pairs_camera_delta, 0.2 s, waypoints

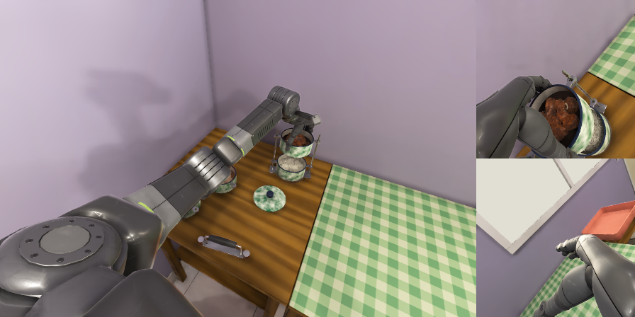R 537 219 74, 2 -46 89, 100 -4 -4, 96, tips 15 -12 123, 21 106 124, 4 106 125, -13 107 122, -28 104 102. L 219 -65 786, 2 72 69, -74 48 -48, 96, tips 15 13 122, 21 -113 119, 4 -112 123, -13 -109 121, -29 -104 102. Base. Head 38 42. Camera 1439, -1 -74 -67

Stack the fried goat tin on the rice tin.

R: position x=+0 y=+0 z=+0 rotation rx=+0.1 ry=+0.0 rz=+0.0 | L: position x=+0 y=+26 z=+23 rotation rx=+0.1 ry=+0.0 rz=+0.0 grip=-1 thumb thumb_x=-5 thumb_y=-17 thumb_z=+2 index index_x=-3 index_y=+13 index_z=+4 middle middle_x=+2 middle_y=+15 middle_z=+2 ring ring_x=+4 ring_y=+13 ring_z=+3 little little_x=+0 little_y=+0 little_z=+0 | base forward=+0 left=+0 turn_left=+0.0
